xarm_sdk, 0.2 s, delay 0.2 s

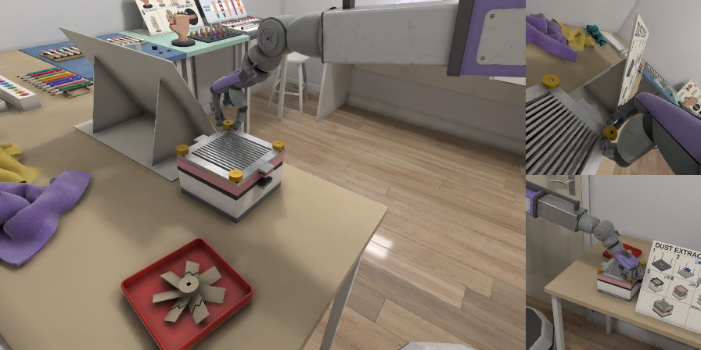R 796 -25 880, 0 0 -100, 100 -1 0, 24, tips 15 28 122, 23 67 123, 7 67 123, -9 31 78, -18 32 70. Base. Camera 391 517 1216, 40 -71 -58, -85 -52 5
arm.set_servo_cartesian([796.4, -25.5, 879.6, -179.9, 0.1, 89.5])
arm.set_gripper_position(223)
arm.move_thumb(14.7, 27.5, 121.8)
arm.move_index(23.3, 66.6, 123.0)
arm.move_middle(6.7, 67.2, 122.7)
arm.move_ring(-8.7, 31.2, 78.5)
arm.move_little(-18.1, 32.4, 70.2)
base.move(0.0, 0.0, 0.0)

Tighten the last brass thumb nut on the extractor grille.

arm.set_gripper_position(47)
arm.move_thumb(15.3, 34.2, 120.5)
arm.move_index(23.4, 61.5, 122.5)
arm.move_middle(6.2, 62.4, 122.2)
arm.move_ring(-8.7, 30.9, 77.2)
arm.move_little(-17.7, 32.9, 70.5)
